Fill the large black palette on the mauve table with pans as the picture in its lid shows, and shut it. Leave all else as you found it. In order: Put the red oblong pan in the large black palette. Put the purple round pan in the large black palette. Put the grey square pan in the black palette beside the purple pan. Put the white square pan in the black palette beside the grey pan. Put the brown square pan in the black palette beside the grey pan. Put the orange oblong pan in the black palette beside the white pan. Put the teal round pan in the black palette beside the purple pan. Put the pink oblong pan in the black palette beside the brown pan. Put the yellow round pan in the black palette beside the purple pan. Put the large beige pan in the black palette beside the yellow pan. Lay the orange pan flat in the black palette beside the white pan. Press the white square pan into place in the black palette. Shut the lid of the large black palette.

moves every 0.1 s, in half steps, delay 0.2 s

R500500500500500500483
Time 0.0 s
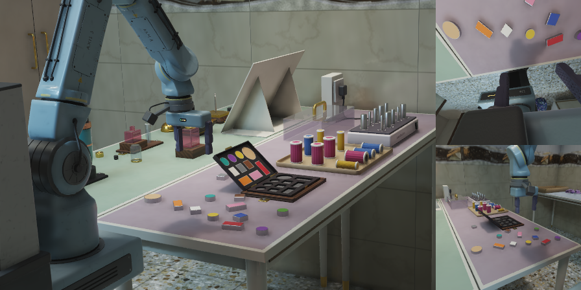C513 R474599672500600500585500448072e440490625

hold
R501502498
R508512493504498497500
R519526485510494494500
R530540472513492493500
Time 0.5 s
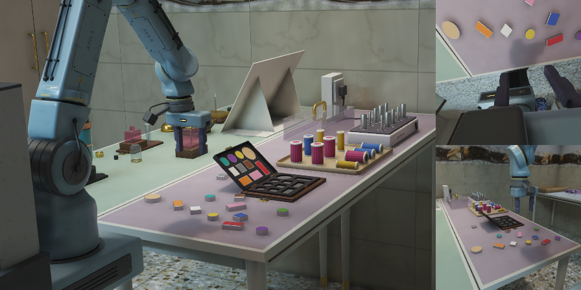C513 R474600671501600501586500448055e440490625

R540552464513490493500
R548562457515490492500
R551568452515492492500
R551570452515492492500
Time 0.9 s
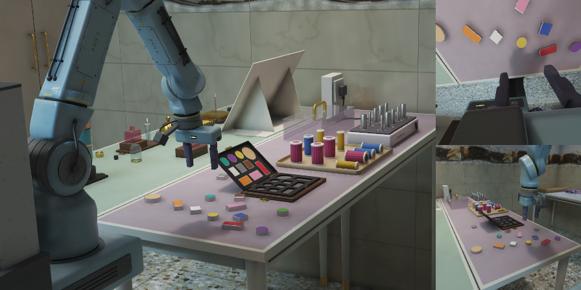C513 R483611664506599511589500455055e449492624

R548570457515490492500
R542564461515492492500
R532556467514492494500
R522544478511494496500
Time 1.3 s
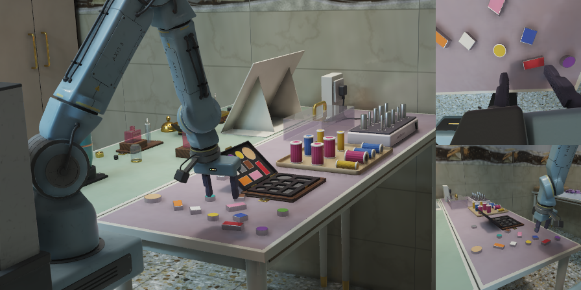C513 R494627654510596525592500461055e470500617

R515530487505498498500
R507516495503498499500
hold
hold
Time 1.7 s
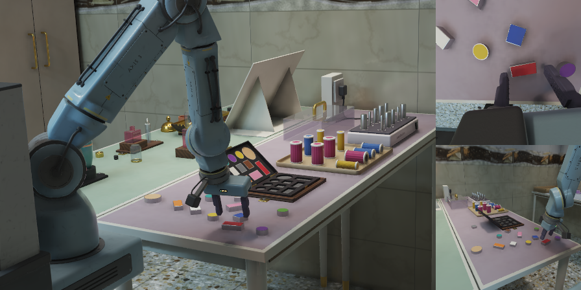C513 R497633651511595529593501464055e481507612

hold
hold
R500502500
R500508500
R499516502499502497500
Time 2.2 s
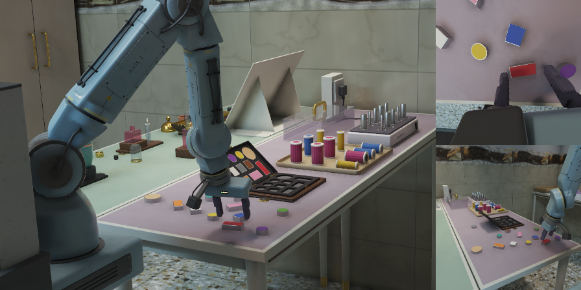C513 R497633651511595529593501464055e481507612

R499520502
R499518502500500500500
R501514498
R500510500
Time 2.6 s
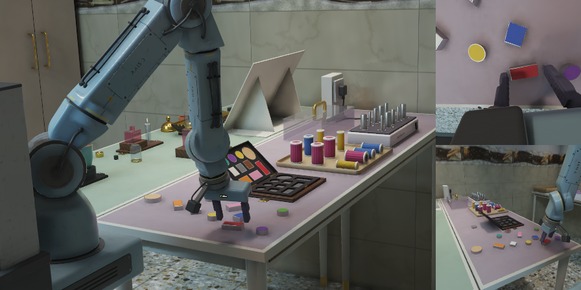C513 R496637651512595529593500463055e484510614

hold
hold
R500500500500500500489
hold
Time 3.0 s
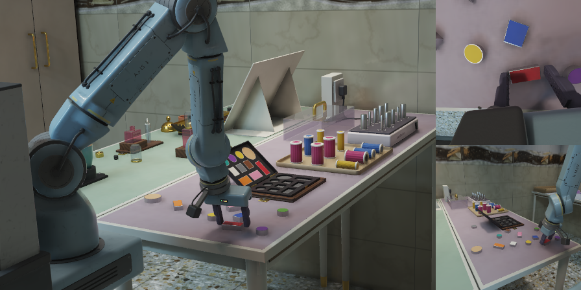C513 R496638651512595529593500463055e485511615

hold
R500500500500500500493
hold
hold
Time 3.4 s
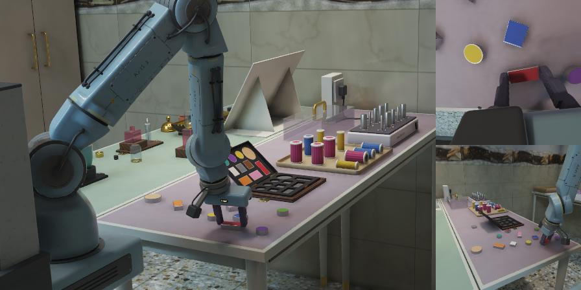C513 R496638651512595529593500463047e485511615

R500496500
R501486503
R504472506
R513458522500502500500
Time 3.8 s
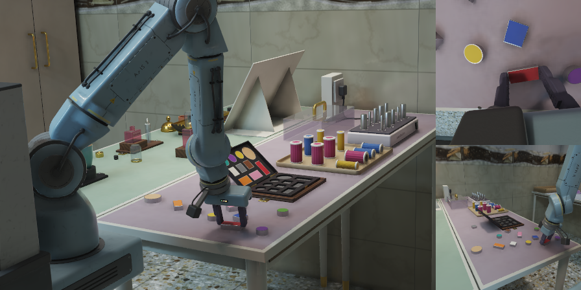C513 R497637651511595529593500463047e484510614

R525450539500504500500
R538456564500504500500
R549470581500504500500
R556486593500504500500
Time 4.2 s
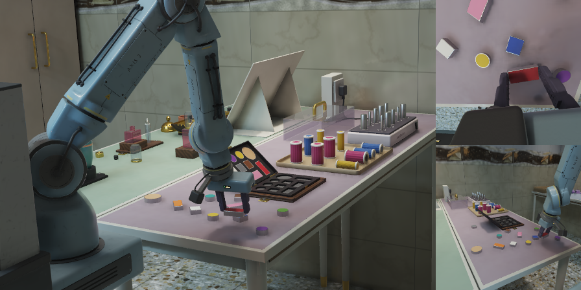C513 R500628658512595528592500461047e477504617

R557496596500506500500
R557500596501506498500
R559500597501506498500
R559500597
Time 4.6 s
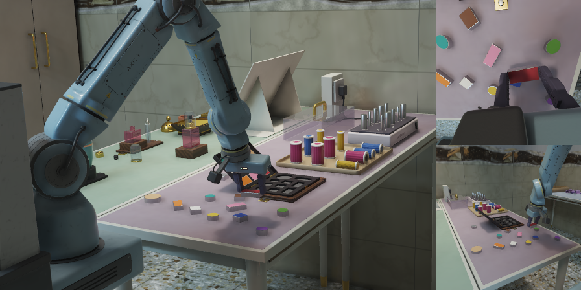C513 R512625678513595528591500458047e477510630

R556500598500504500500
R557500596500506500500
R557500596501506498500
R559502597501506498500
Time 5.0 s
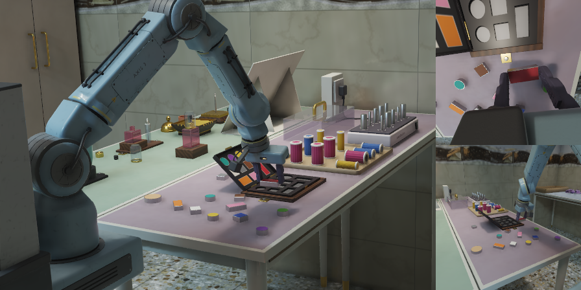C513 R525625699514595527589500455047e479521644

R557502596501506498500
R553508587
R546512577501504498500
R542516568500506500500
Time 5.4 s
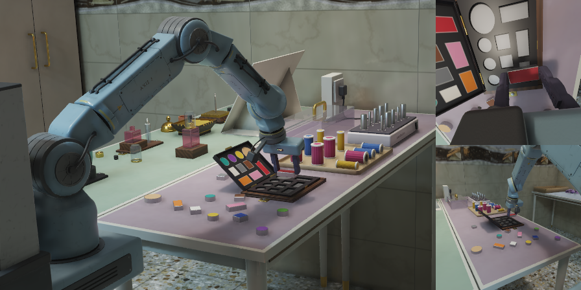C513 R538626722515595526587500451047e481538657

R535518560
R527518545503502499500
R517514529503502499500
R508506515
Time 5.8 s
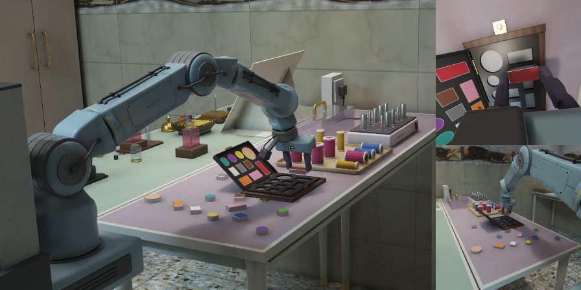C513 R545630734516595525586500449047e484558664

R504502506
hold
hold
hold
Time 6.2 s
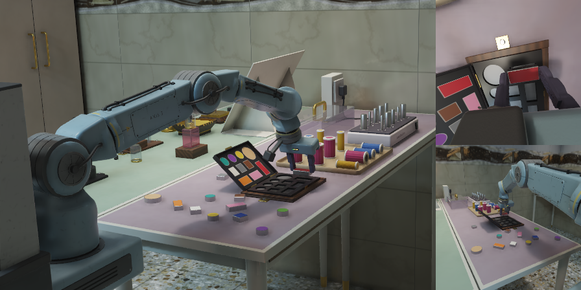C513 R547631737516595526585500448047e485563665

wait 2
R500508496
R501516494
R500518496500502500500
R500514500
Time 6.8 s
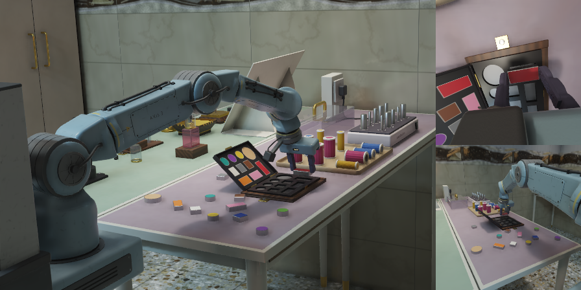C513 R547633736516595526585500448047e485563665

R500512500
R500510500
hold
hold
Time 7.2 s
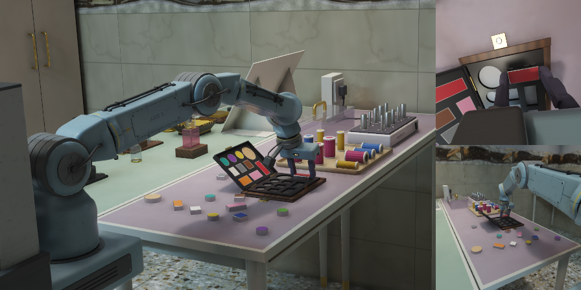C513 R547636736516595526585500447047e485564665

R500502500500500500510
R500502500500500500504
hold
hold
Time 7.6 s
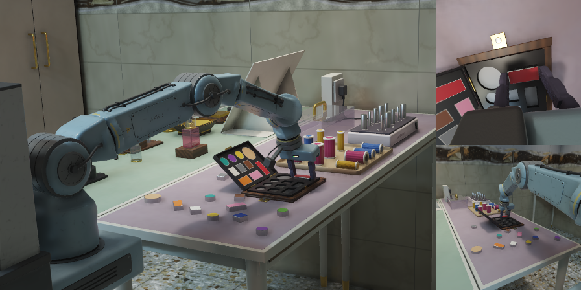C513 R547636736516595526585500447051e485564665

R500496500
R498488499
R496476494499498502500
R493464479496496503500
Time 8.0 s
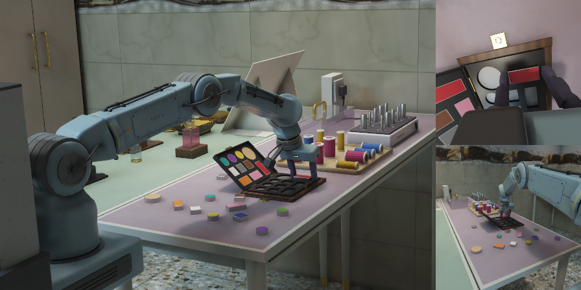C513 R547635735516595526585500447051e485563665

R487458458495496502500
R480464436494494504500
R473478419493494505500
R471492410493494505500
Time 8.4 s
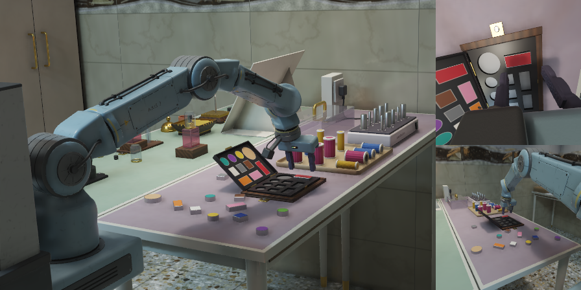C513 R544627725513596523587500451051e484549661

R467496405492492503484
R466500402491492504500
R466500402491494504500
R468502403491494504500
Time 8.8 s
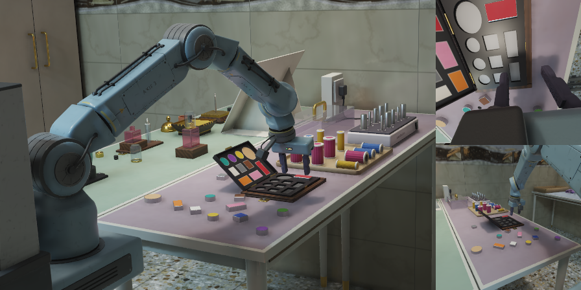C513 R537626707510598519589500455043e483531650

R468502403491494504500
R467500401493492505500
R467500401494492504500
R468500403492494503500
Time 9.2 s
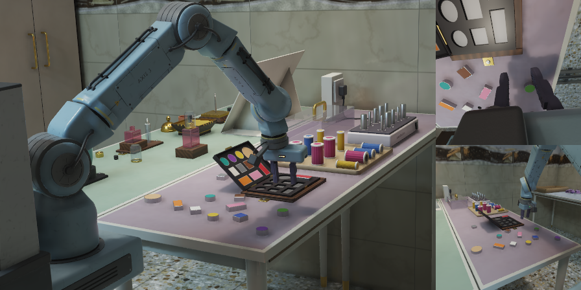C513 R530626685506599514591500459035e481520639

R466500402491494504500
R468502403491492504500
R468504403492492503500
R468510408492494503500
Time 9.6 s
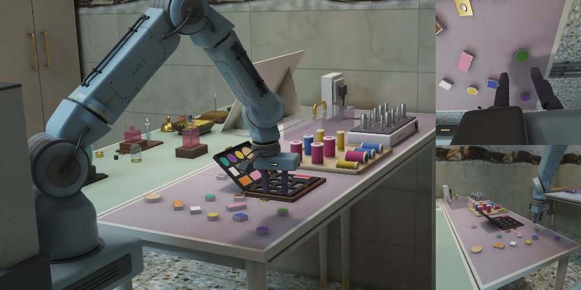C513 R522626661503600508594500465035e480512629

R471518411491494504500
R475524425491494504500
R480524441492494503500
R486520462
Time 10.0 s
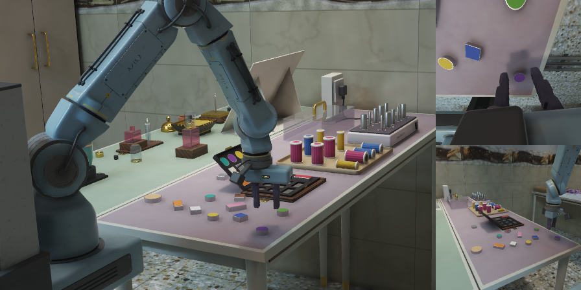C513 R517630645501600502595500469035e480509622

R492514476497498501500
R498508490
hold
R500500500
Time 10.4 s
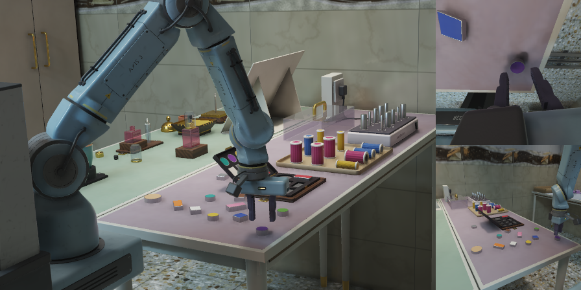C513 R515633639500600500596500471035e481510621

hold
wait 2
R500510500
R500518500
R502522501
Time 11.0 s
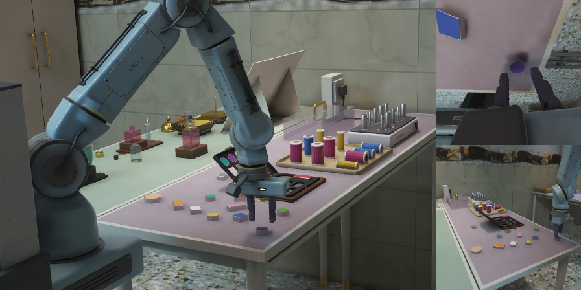C513 R515633639500600500596500471035e482510621

R500520500
R501516498
R501510498
R500504500
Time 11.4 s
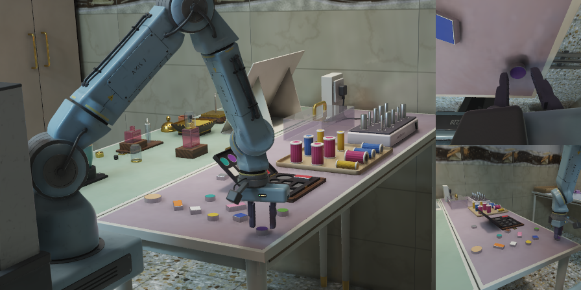C513 R515638639500600500596500471035e484513622

hold
hold
R500500500500498500489
hold
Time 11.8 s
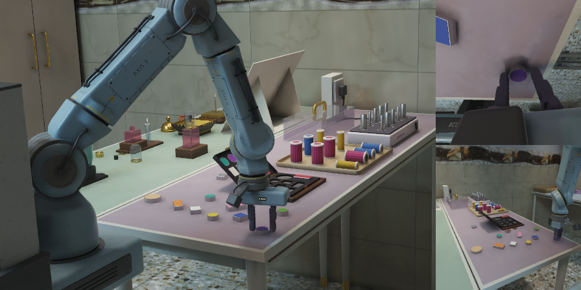C513 R515638639500600500596500471035e484513622

hold
R500500500500500500494
hold
hold
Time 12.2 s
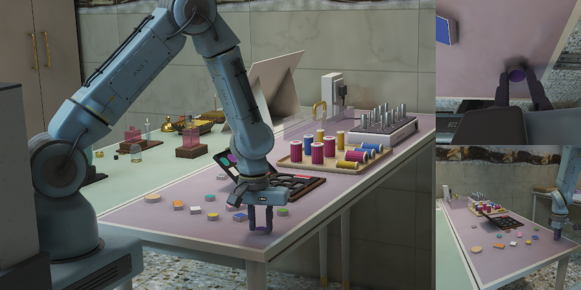C513 R515638639500600500596500472027e485513622

R500498500
R501486503
R501472507500496500500
R504458524500486500500
R504450545500476500500
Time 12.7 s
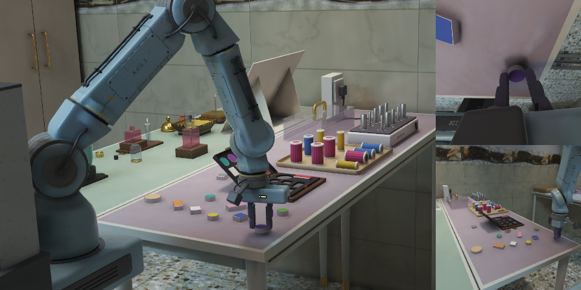C513 R515635640500600500596500473027e483511622

R508458569500470500500
R512472589500466500500
R513486603500464500500
R514496606500466500500
